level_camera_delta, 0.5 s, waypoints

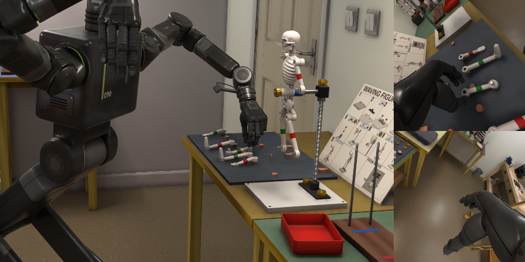R -124 188 1207, 0 100 0, 9 0 -100, 96, tips 15 -12 123, 21 106 124, 4 106 125, -13 107 122, -28 104 102. L 192 570 2070, 0 100 -1, -35 1 94, 28, tips 15 -25 124, 24 -68 126, 7 -69 125, -10 -41 66, -21 -40 59. Base. Camera 617, 1 25 97, 100 -3 0

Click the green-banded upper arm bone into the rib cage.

R500500500 L502521501500501500498t500500500i500501500m500501500r500500499l500500500 B500500500
